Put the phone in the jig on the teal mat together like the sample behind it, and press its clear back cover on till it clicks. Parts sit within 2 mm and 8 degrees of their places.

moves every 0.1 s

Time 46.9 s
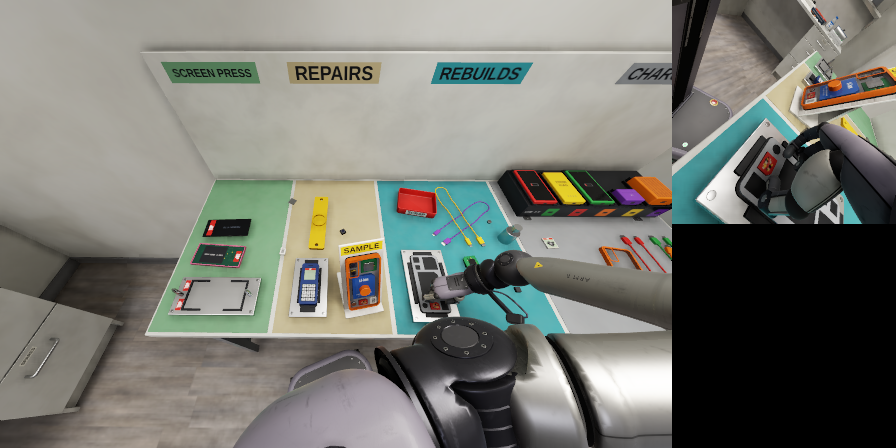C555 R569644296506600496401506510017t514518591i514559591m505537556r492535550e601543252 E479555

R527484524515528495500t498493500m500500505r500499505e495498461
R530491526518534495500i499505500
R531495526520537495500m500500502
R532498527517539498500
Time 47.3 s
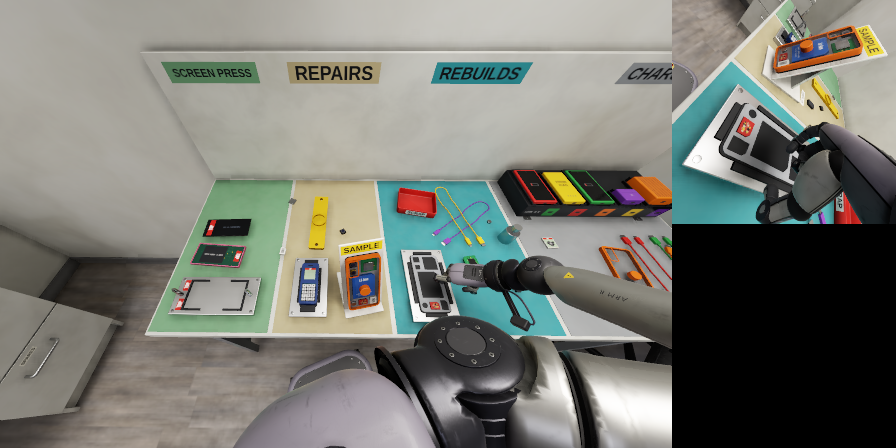C555 R577640304512599509409507541028t512511591i513567591m505537561r492534555e599542240 E479555

R533499528513541501500e501513483
R534499530506541506500e504512496
R534499531501541510500t501500500e506508510
R533501532495539513500e506500524
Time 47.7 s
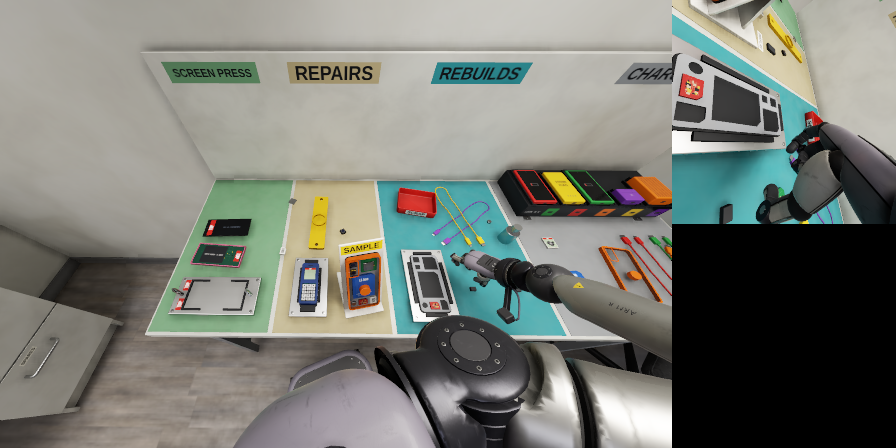C555 R589640314516598515438498578028t512511591i513567591m505536562r492534555e600546238 E479555

R533503531492537514500e506499533
R531507529492532513500
R527511526493528511500
R519515518496519506500
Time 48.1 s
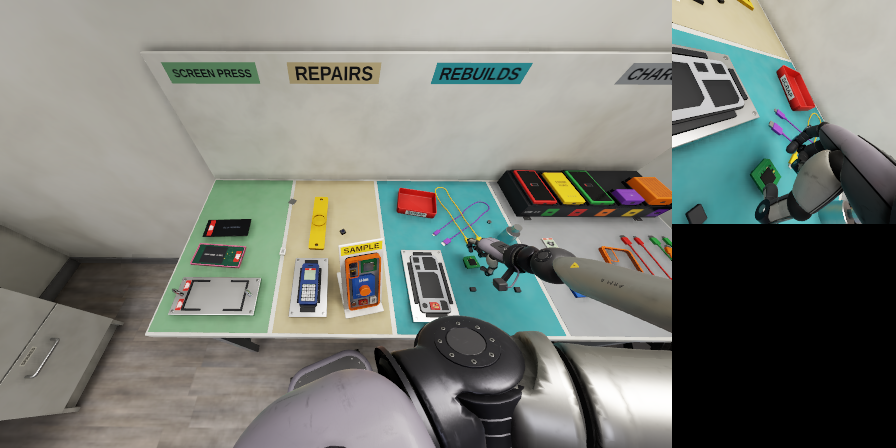C555 R602642324503600502479499598028t513511591i513567591m505536562r492534555e602546249 E479555

R510516510498511503500
R504512504
hold
hold
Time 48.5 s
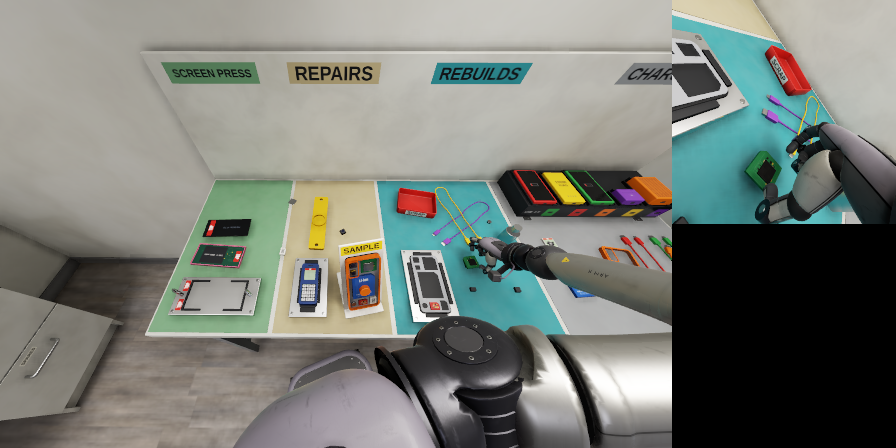C555 R604647326500600500488500599028t513511591i513567591m505536562r492534555e603549253 E479555

hold
hold
R498506502
R498511503
R498515503
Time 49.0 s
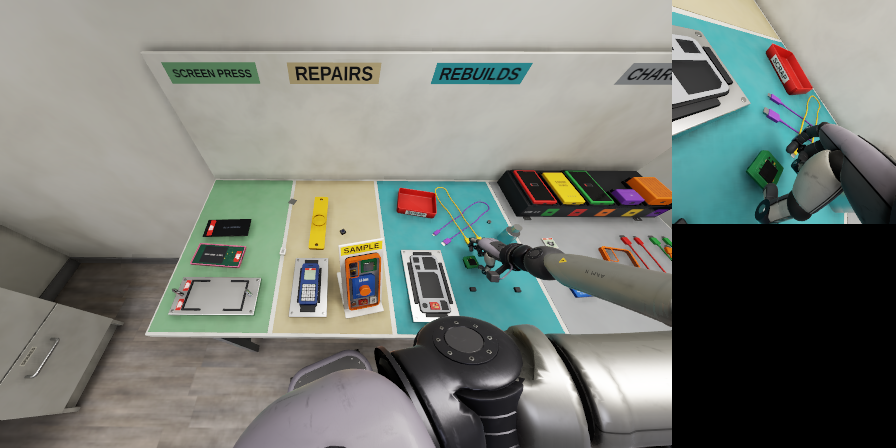C555 R604649327500600500488500599028t513511591i513567591m505536562r492534555e604550254 E479555

R498514501
R499510500
R498507500
R499504500
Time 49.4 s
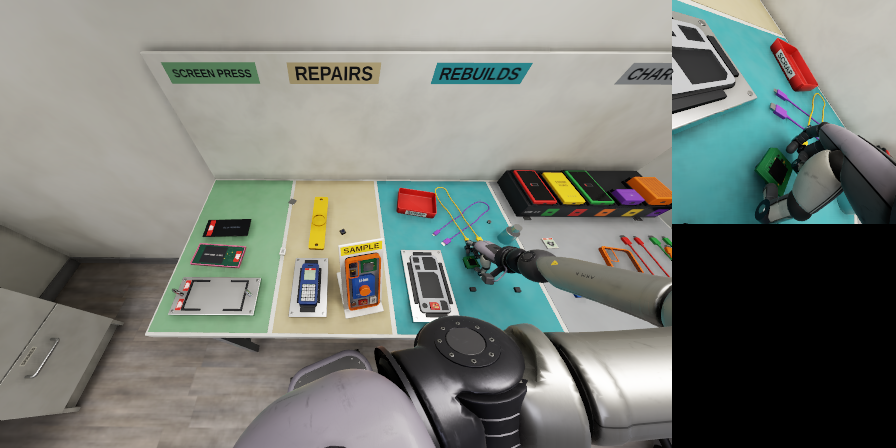C555 R604653327500600500488500599028t513511591i513567591m505536562r492534555e604553256 E479555

hold
hold
Rt500504500i500496500
Rt500506499i500495500
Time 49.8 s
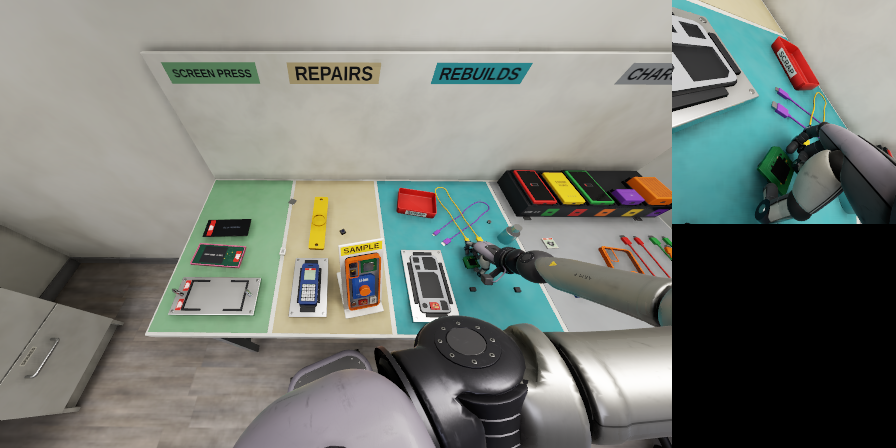C555 R604654327500600500488500599027t513512591i513566591m505536562r492534555e605553256 E479555

hold
Ri501495500
Rt500498500i500499500
Rt500501500i500497499m500500499r500500499
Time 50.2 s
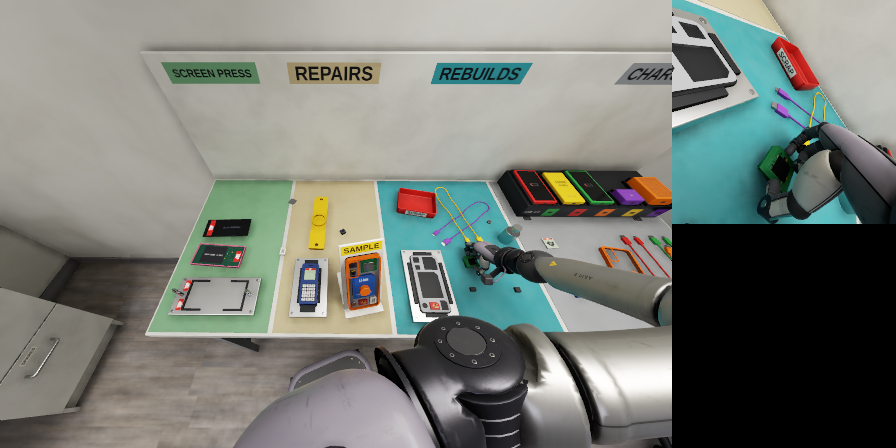C555 R604653327500600500488500599022t513515590i514562592m505536562r492534555e605553256 E479555

Ri500497499m500500497r500500497
Rt501504500i501496499
Rm500500497
Rt501504499i501495499m500500497r500500498
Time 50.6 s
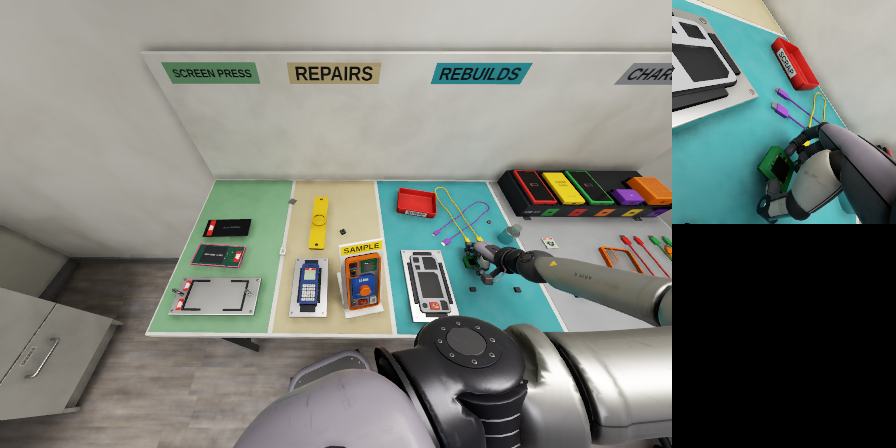C555 R604653327500600500488500599021t513515590i514561591m505537559r492534552e605553256 E479555

Rr500500498
Rt500504499m500500497r500500498
Rr500501498
R499496500
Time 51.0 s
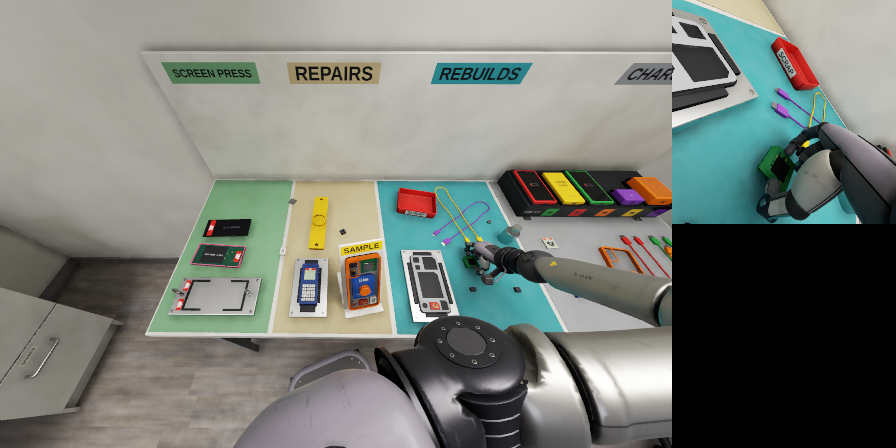C555 R604653327500600500488500599021t514516591i514562591m505537555r492534550e605553256 E479555

R498489500
R497482500500493500500
R495479500500482500500m500501499r500501499
R492479500500470500500
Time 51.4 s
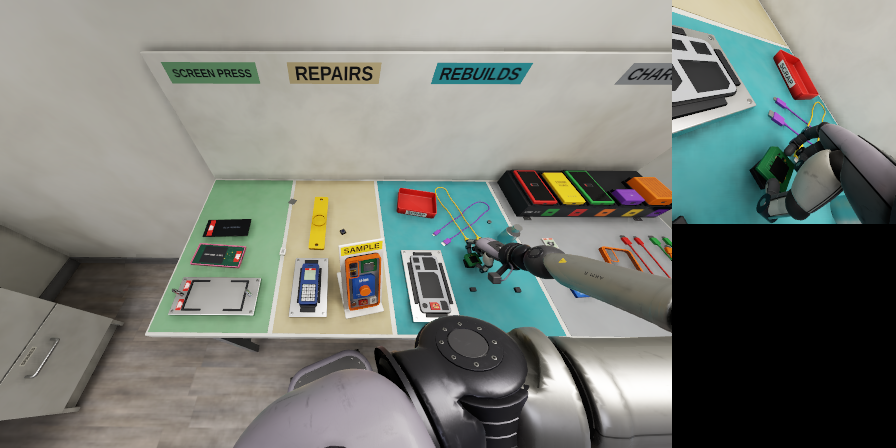C555 R603648327500600500477500597021t514516591i514561591m505537554r492535549e604552253 E479555

R491483499500461500500
R489486499500457500500
R489489499500455500500
R488490499500454500500
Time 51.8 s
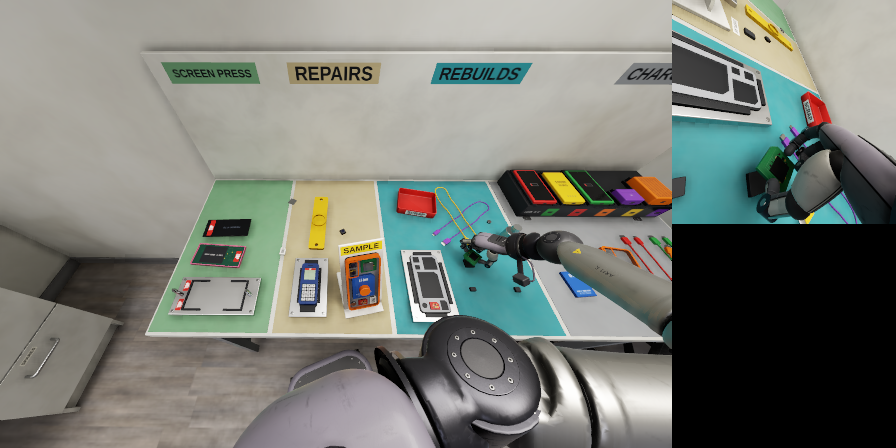C555 R600644327500600500433500574021t514516591i514561591m505538554r492536548e606562248 E479555

R487492499500453500500
R487493499500453500500e501510526
R488494499500454500500e500507530
R488495499499454500500
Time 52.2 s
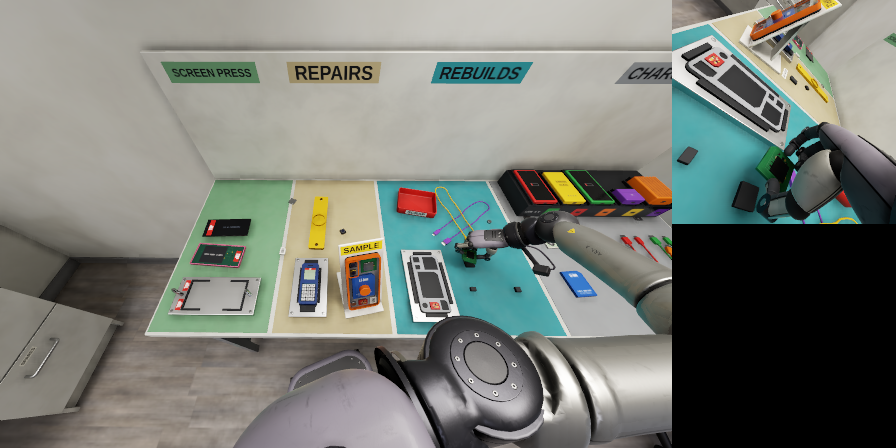C555 R596641326501600501404500529021t514516591i514561591m505538554r492536548e606566255 E479555

R488496499499454500500
R487496499499454500500
R488497499500454500500
R488498499500454500500
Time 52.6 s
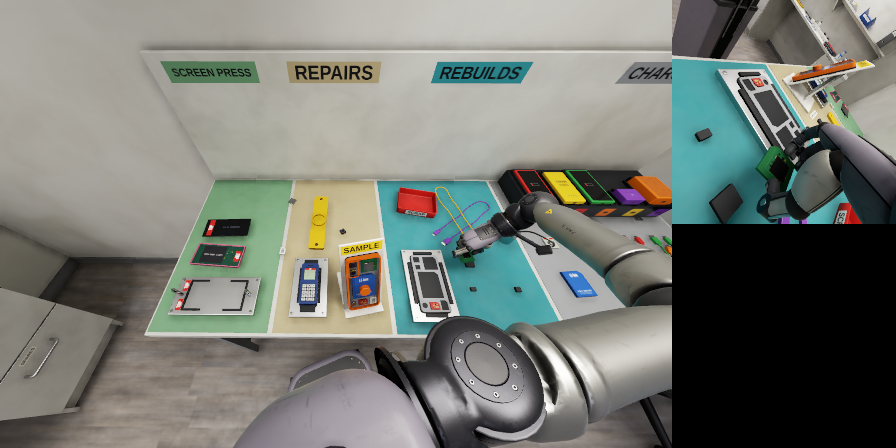C555 R593640326500600500402500482021t514516591i514561591m505538554r492536548e606568266 E479555

R488499499500454500500
R488499499499454500500
R488499499499454499500
R488499499500454499500
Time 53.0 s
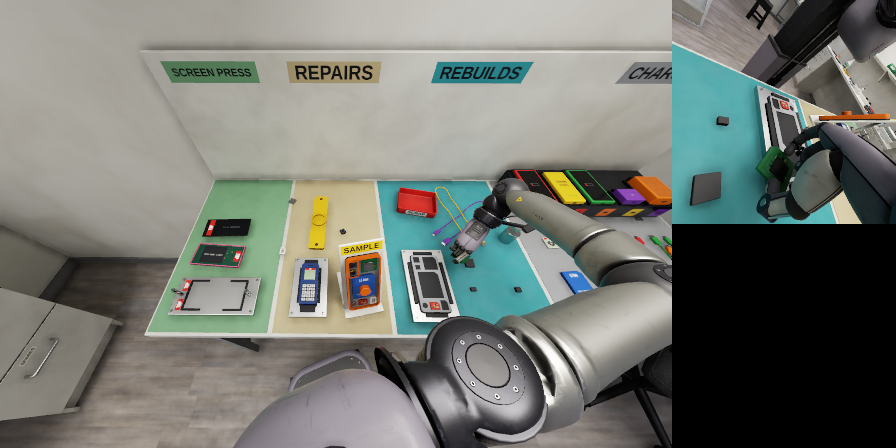C555 R589640326500600500430500429021t514516591i514561591m505538554r492536548e604570275 E479555

R488499499500454500500
R488499498500454500500
R488499499500455500500
R488499499500455499500
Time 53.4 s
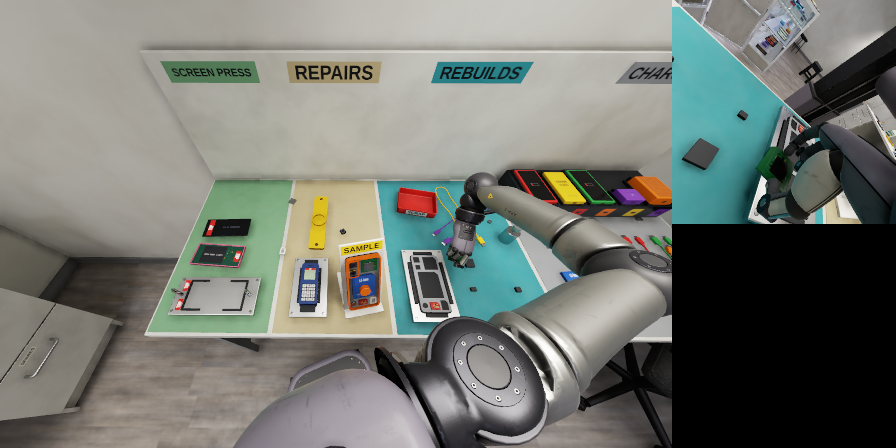C555 R585640325500600501476501403021t514516591i514561591m505538554r492536548e602572281 E479555

R488500499499454499500
R488500498499454500500
R488500498499454500500
R487500498500455500500
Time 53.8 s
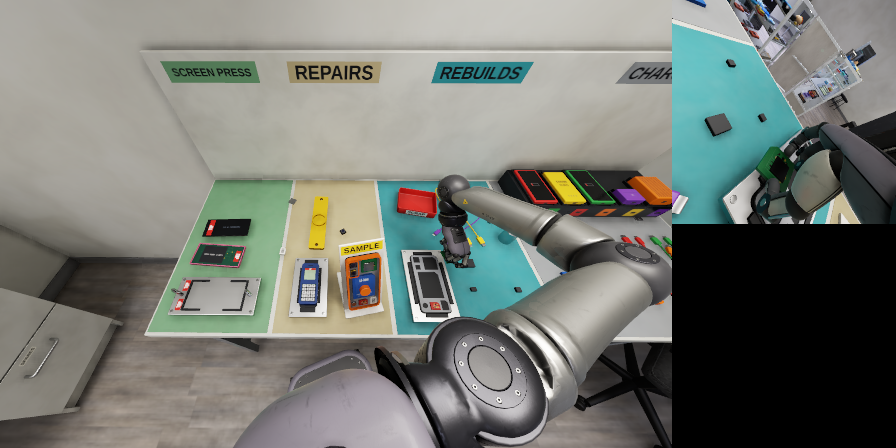C555 R581640325500600500530500405021t514516591i514561591m505538554r492536548e600572284 E479555

R487501499500454500500
R487501499500454500500
R486502499500454500500
R486503498500455500500
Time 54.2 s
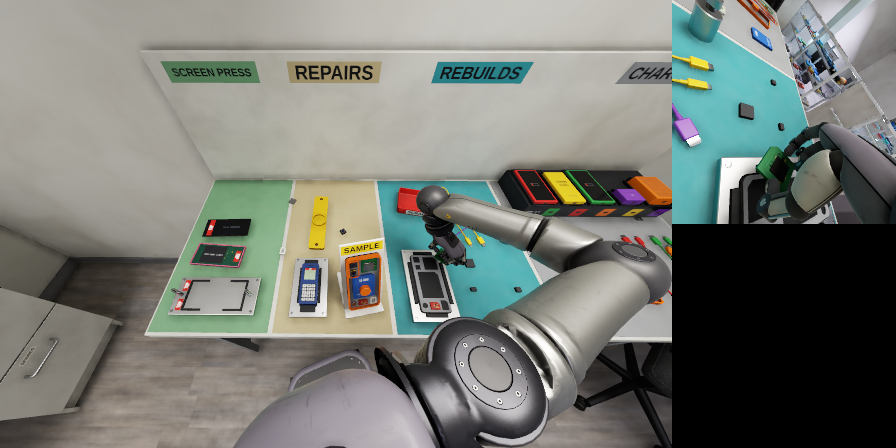C555 R577641325500600500575500433021t514516591i514561591m505538554r492536548e600573284 E479555

R486504498500455500500
R486506498500455500500
R486508498500455500500
R487511498500462500500
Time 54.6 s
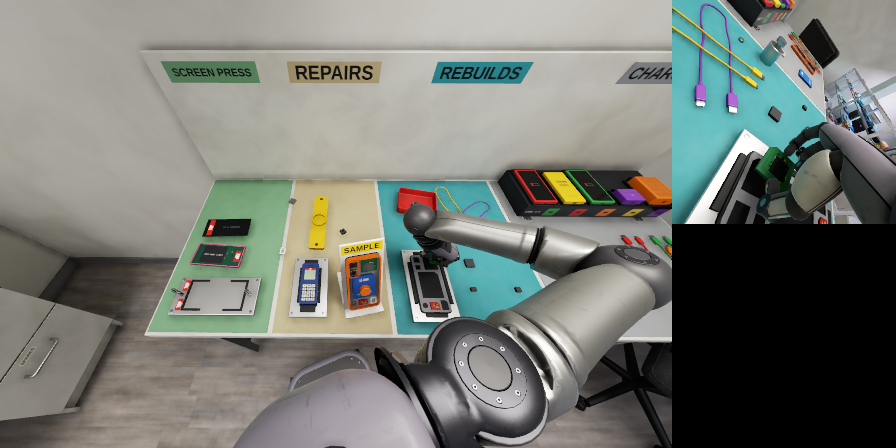C555 R573643324500600500598500480021t514516591i514561591m505538554r492536548e601573283 E479555

R491514499500475500500
R494513499500487500500
hold
hold
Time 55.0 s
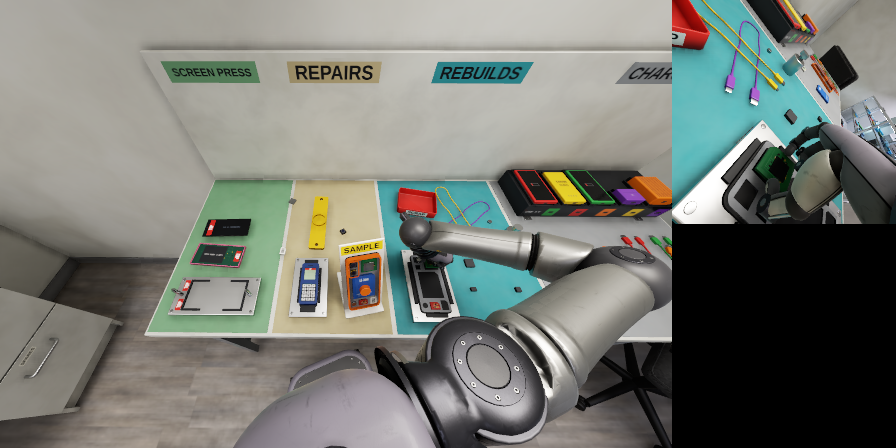C555 R571647324500600500600500497021t514516591i514561591m505538554r492536548e601573283 E479555

hold
hold
R501503499507499499500
R502506498513498498500
R502507497513498498500
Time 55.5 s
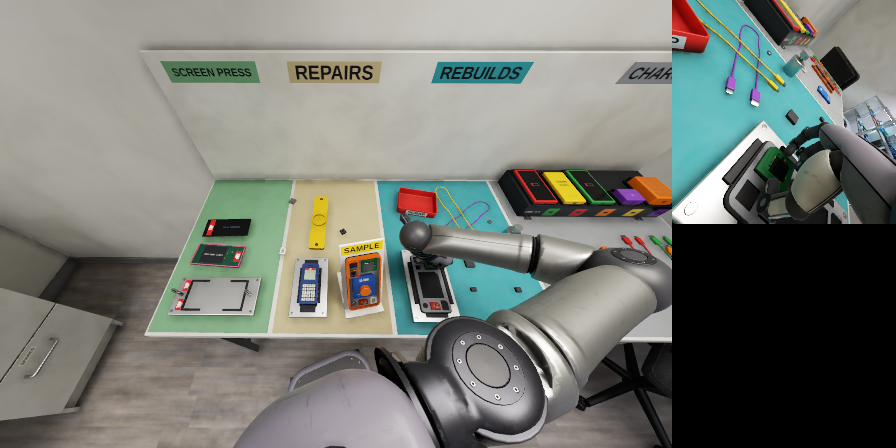C555 R572648324501600506600499498021t514516591i514561591m505538554r492536548e601573281 E479555

R501505498
R500503499
R499502499
hold
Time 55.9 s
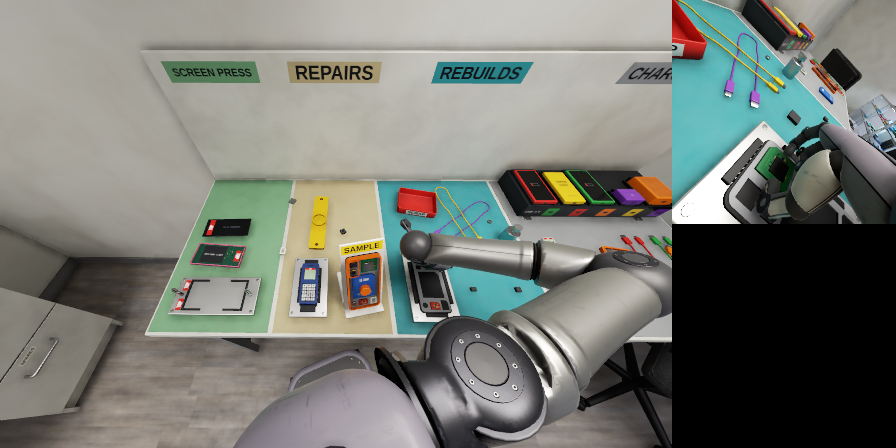C555 R572650324502599513600498499021t514516591i514562591m505538554r492536548e602573281 E479555

R498500499
R498500500
hold
R499501501
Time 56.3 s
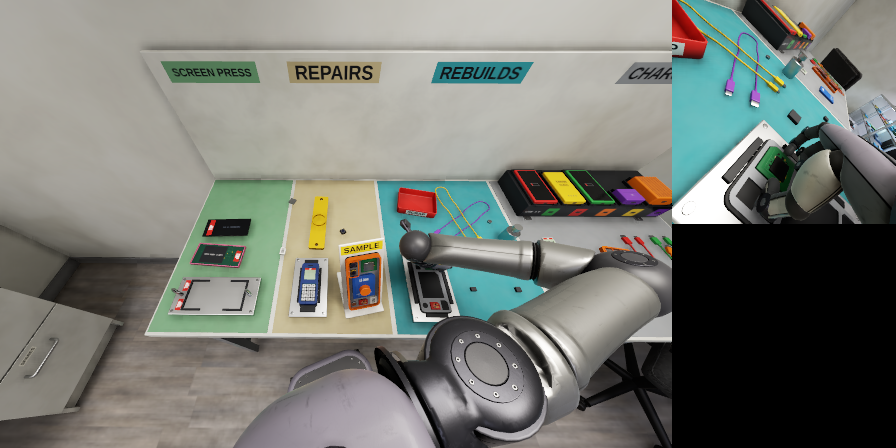C555 R572650324502599513600498499021t514516590i514562592m505538554r492536548e602573281 E479555

R500501500
hold
hold
R500500500t500502500i500496499
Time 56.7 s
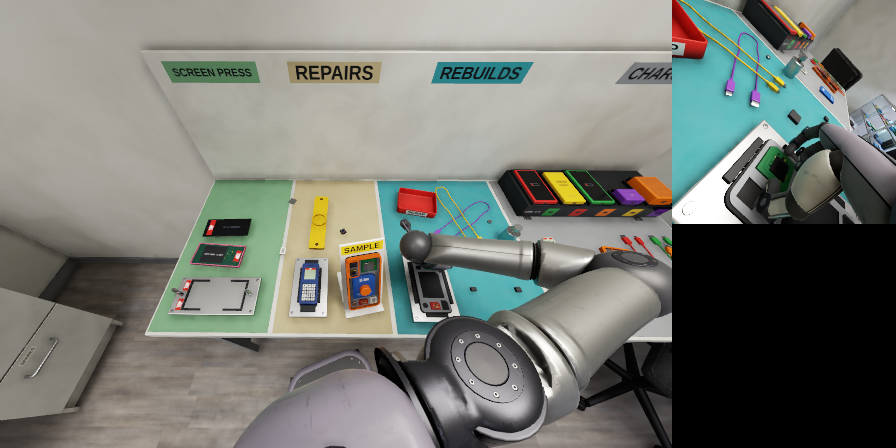C555 R572650324502599513600498499021t514516590i514562592m505538554r492536548e602573281 E479555

Rt500501500i500499500
Rt500499500i500501500
R499498500t500498500i500502500
R499493500t499496500i500504500
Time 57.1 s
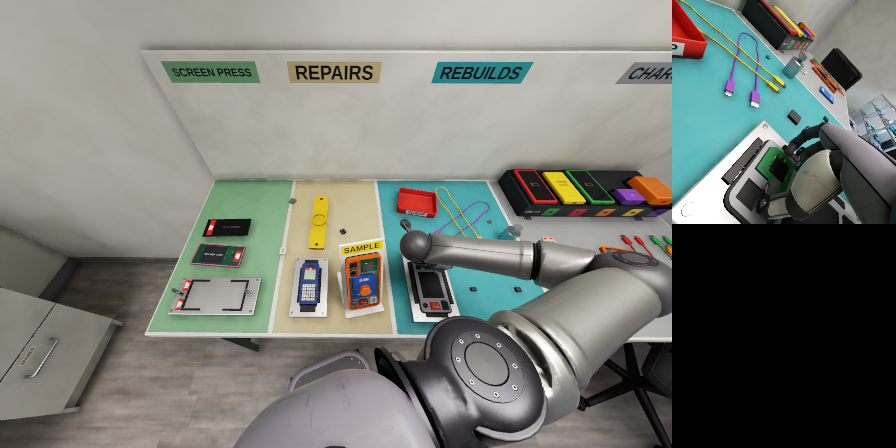C555 R572650324502599513600498499022t514516590i514563592m505538554r492536548e602573281 E479555

R499485500i500503500
R498476504501502500500t500499500m500499503r500499503
R496468510502504499500t500504500i500495500m500499508r500498507
R493465521505508498500
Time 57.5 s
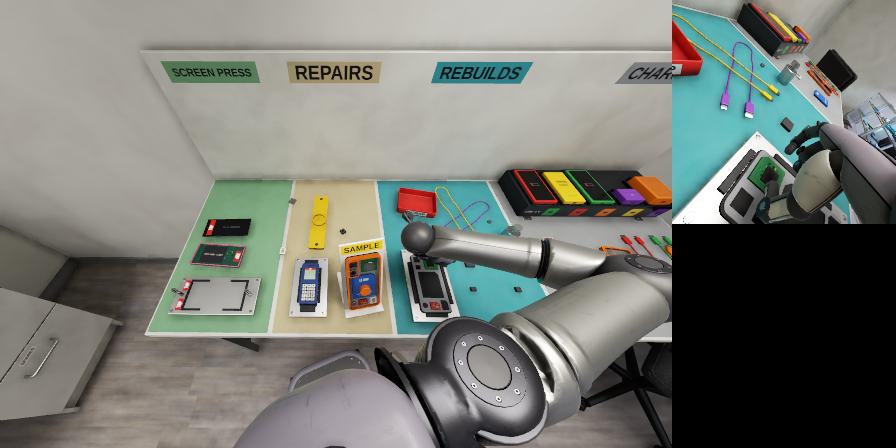C555 R571642326503599514600498496022t513515590i514563592m505536559r492534553e602572279 E479555

R489465532510511497500t500504500i500495500
R485469543516514497500i500495500
R481474552522516497500t500502500
R475483558524518501500
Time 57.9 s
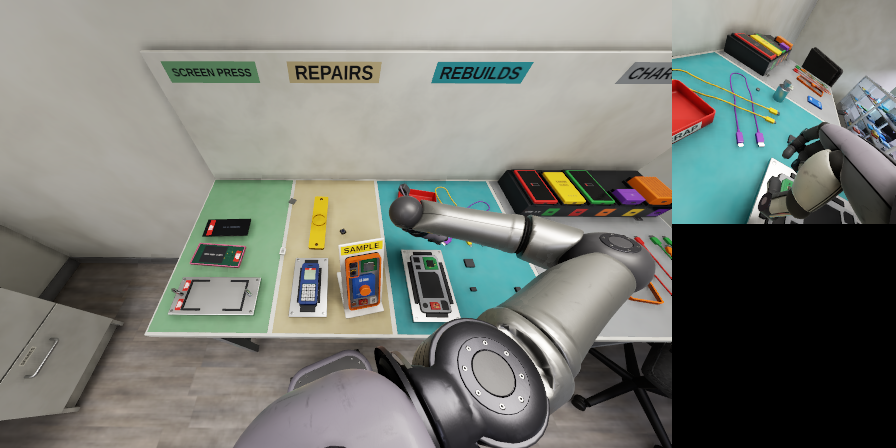C555 R567632341510594532598497479016t513518590i514557592m505537562r492534555e598573288 E479555

R469490561523519505500t501503500
R460496559518520511500t501500500i500498499e463504545
R450498553512520515500t501503499i501496498m500500498r500501498e458506544
R439499538507520519500t500499500i500500499m500500501r500500501
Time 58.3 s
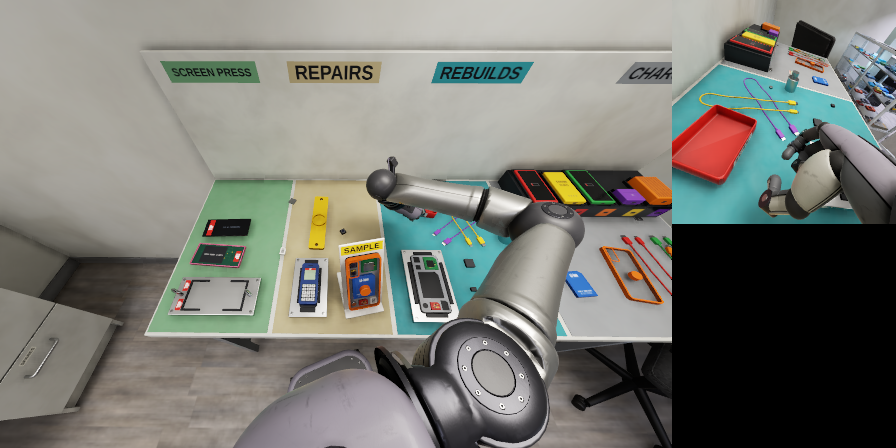C555 R556630359509588547591512460014t514520590i515555591m505537562r492534555e586574304 E479555

R431499521503520521500t500503499i500499499m500500499r500500499
R427500503495520520500t500501500i499503501m500500501r500500501e457500530
R428501491487519518500e455491528
R434505484478518513500t500500501e449486527
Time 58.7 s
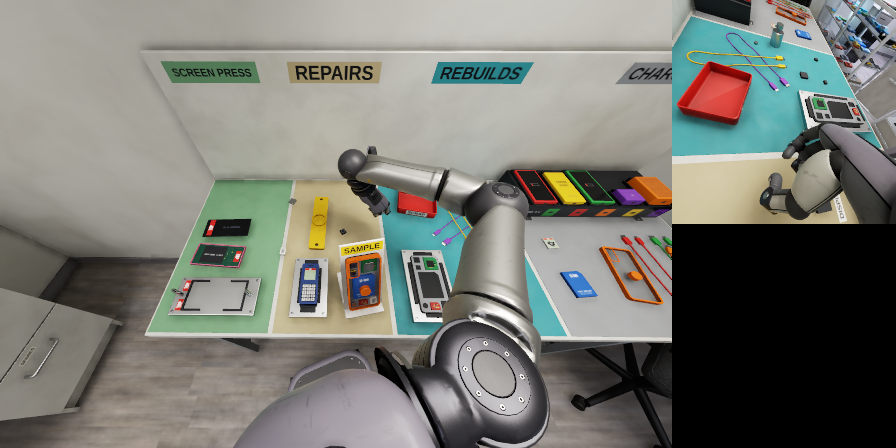C555 R530631363499592540572529437013t514522590i514557591m505536562r492534555e572574315 E479555

R440510482472517508500e442488525
R448517482471516503500e438497521
R455524484473514500500e438505515
R466530487480512499500e446510510
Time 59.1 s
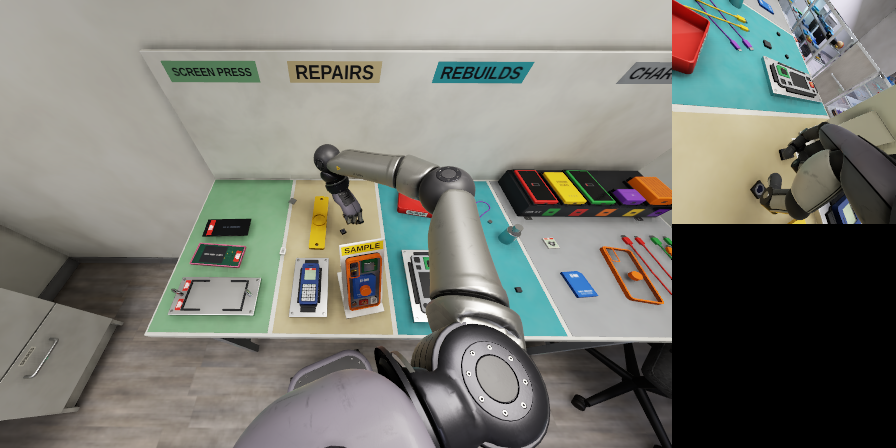C555 R513637357500600509558508419013t514522591i514557591m505536562r492534555e552572323 E479555

R476532490486509499500
R487528494493506500500
R494523496
R498515498
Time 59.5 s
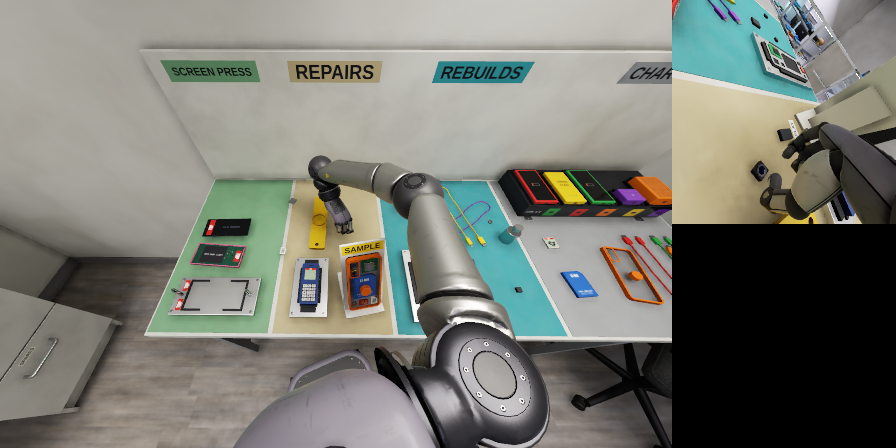C555 R508647355500600500552500414013t514522591i514557591m505536562r492534555e541577324 E479555

hold
hold
hold
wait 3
R500498498
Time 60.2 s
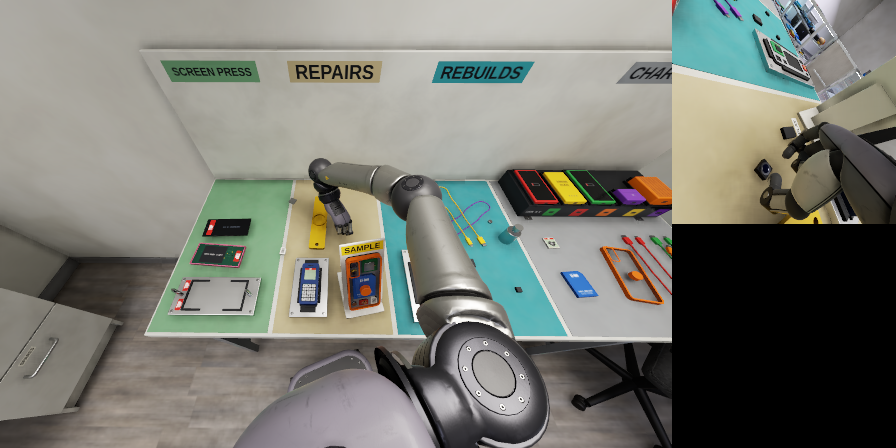C555 R508648355500600500552500415013t514522591i514557591m505536562r492534555e540578324 E479555

R500498497
hold
hold
hold
R500505500500503500500
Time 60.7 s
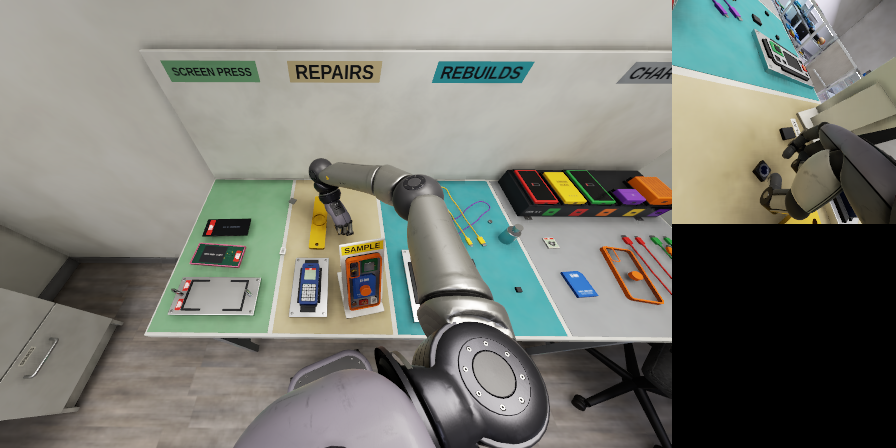C555 R508648354500600500552500414013t514522591i514557591m505536562r492534555e541577324 E479555

R501511502500506499500
R501514501500506499500
R501513500
R500509499
